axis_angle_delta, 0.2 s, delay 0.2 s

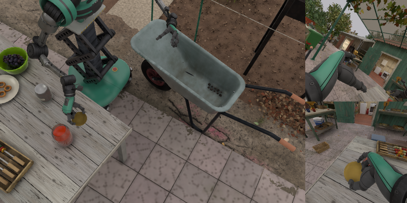R 374 -564 894, 52 1 -85, 1 -100 0, 43, tips 17 9 120, 15 90 119, 6 45 63, -11 42 56, -23 42 51. L 553 65 1037, -12 -99 -9, -90 14 -42, 96, tips 15 12 123, 21 -106 124, 4 -106 125, -13 -107 122, -28 -104 102. Camera 987 -935 2331, -20 42 -89, 86 51 5

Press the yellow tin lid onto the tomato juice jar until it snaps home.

right position: -4.2 -6.8 -0.2; rotation: -0.04 0.03 -1.00 5.5; gripper: 2.8; thumb: -0.1 1.0 -0.3; index: 0.2 -1.8 -0.2; middle: 0.0 -0.1 0.1; ring: 0.0 0.0 0.0; little: 0.0 0.0 0.0
left position: 0.0 0.0 0.0
